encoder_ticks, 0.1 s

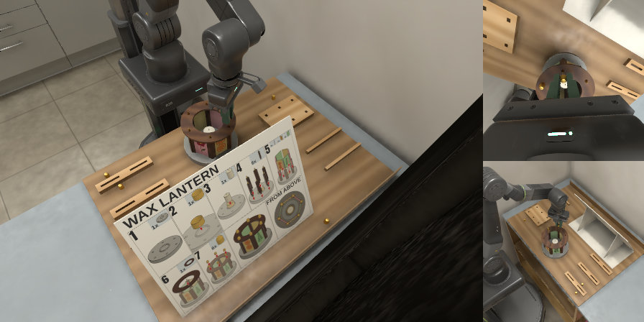R joints -4 26 94 0 59 -25, 494 -32 172, 0 0 -100, 50 -87 0, 13. Torso joints 462. Base. Camera 944 -339 760, -44 35 -83, 61 79 1
1998,2344,3122,2047,2723,1758,13,462,0,0,2048

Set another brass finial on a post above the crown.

1998,2347,3124,2047,2719,1759,8,462,0,0,2048
